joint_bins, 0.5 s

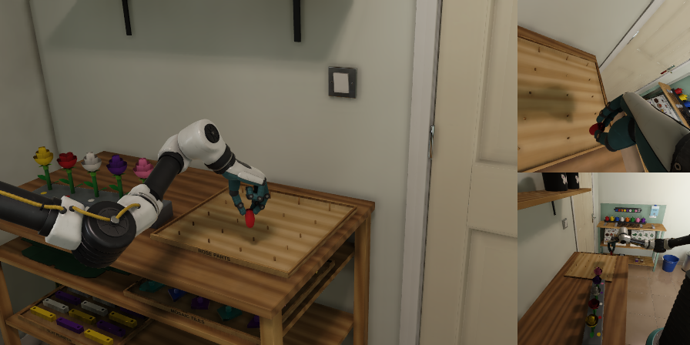R joints 24 51 79 19 -81 49, 464 -646 132, 0 -1 -100, 50 -86 1, 13, tips 15 32 125, 23 59 126, 6 60 126, -10 41 59, -22 41 54. Torso joints 380. Base. Camera -713 -872 693, 92 15 -37, 15 -99 -5

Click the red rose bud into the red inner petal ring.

157 87 163 103 86 95 0 128 130 127 129 128 127 128 127 127 128 128 128 128 128 127 128 128 128 128
